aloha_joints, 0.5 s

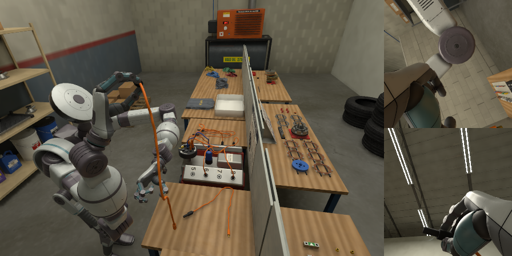R joints 96 25 14 99 -97 42 166, 670 -357 948, 69 68 26, -18 -18 97, 12, tips 21 44 152, 35 76 155, 9 76 154. L joints 120 19 -92 102 -19 9 31, 650 -346 439, 58 -80 -16, 81 59 -5, 30, tips 24 -23 135, 24 -93 137, 9 -54 93. Torso joints 457. Base. Camera 940 -898 1148, -17 84 -52, 98 17 -4
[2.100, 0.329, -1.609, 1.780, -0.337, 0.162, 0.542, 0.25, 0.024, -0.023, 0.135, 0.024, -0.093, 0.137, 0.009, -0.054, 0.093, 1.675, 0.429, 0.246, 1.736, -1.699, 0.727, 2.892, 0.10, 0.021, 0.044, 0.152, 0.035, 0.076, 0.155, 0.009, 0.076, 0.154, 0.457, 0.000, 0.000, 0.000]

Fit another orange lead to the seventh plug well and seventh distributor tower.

[2.131, 0.315, -1.640, 1.785, -0.354, 0.171, 0.532, 0.25, 0.024, -0.023, 0.135, 0.024, -0.094, 0.137, 0.009, -0.054, 0.093, 1.676, 0.430, 0.246, 1.735, -1.696, 0.728, 2.889, 0.00, 0.025, 0.075, 0.139, 0.031, 0.056, 0.148, 0.008, 0.062, 0.147, 0.458, 0.000, 0.000, 0.000]
